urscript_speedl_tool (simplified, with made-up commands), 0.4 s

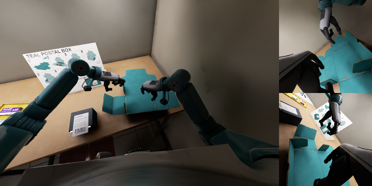R 48 446 305, -4 100 3, -77 -5 64, 33, tips 15 14 124, 15 81 126, 6 43 74. L -140 434 350, 6 100 3, -90 6 -43, 27, tips 16 -18 106, 16 -76 107, 6 -44 74. Base. Head -6 54. Camera 1415, 0 81 59, 100 0 0

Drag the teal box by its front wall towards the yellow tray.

right: speedl(in_tool([0.000, 0.000, 0.000, 0.00, 0.00, 0.00]), a=5)
right: rq_move(166)
right: set_thumb([0.000, 0.000, 0.000])
right: set_index([0.000, 0.000, 0.000])
right: set_middle([0.000, 0.000, 0.000])
left: speedl(in_tool([0.000, 0.000, 0.000, 0.00, 0.00, 0.00]), a=5)
left: rq_move(182)
left: set_thumb([0.000, 0.000, 0.000])
left: set_index([0.000, 0.000, 0.000])
left: set_middle([0.000, 0.000, 0.000])
set_base([-0.001, 0.217, -0.348])
set_head([0.00, 0.00])
